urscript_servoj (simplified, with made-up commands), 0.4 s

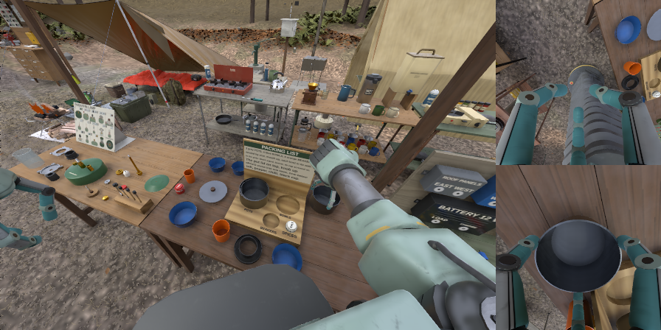R joints 80 15 127 53 58 67 0, 504 -539 82, 0 0 -100, -8 100 0, 127, tips 0 -72 148, 62 35 148, -62 35 148. L joints 120 68 -93 124 -114 131 -19, 353 330 464, 0 0 -100, 86 -50 0, 40, tips 0 28 147, 24 -14 147, -24 -14 147. Torso joints 496. Base. Head -15 42. Camera 107 -21 758, 71 -19 -67, -26 -97 0
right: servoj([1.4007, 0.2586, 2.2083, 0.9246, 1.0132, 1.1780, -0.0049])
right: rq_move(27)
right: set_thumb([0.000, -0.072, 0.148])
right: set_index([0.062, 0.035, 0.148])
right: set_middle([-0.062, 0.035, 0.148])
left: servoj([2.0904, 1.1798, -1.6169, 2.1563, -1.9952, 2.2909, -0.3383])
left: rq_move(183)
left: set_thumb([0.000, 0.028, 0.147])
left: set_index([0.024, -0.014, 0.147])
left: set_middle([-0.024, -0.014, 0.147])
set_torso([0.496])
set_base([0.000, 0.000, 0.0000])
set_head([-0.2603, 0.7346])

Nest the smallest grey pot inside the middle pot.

right: servoj([1.5290, 0.2230, 2.1822, 1.0817, 0.9708, 1.2083, -0.1111])
right: rq_move(54)
right: set_thumb([0.000, -0.063, 0.149])
right: set_index([0.047, 0.028, 0.150])
right: set_middle([-0.048, 0.028, 0.150])
left: servoj([2.0912, 1.1814, -1.6165, 2.1580, -1.9950, 2.2915, -0.3383])
left: set_thumb([0.000, 0.027, 0.147])
set_base([0.000, 0.000, -0.0002])
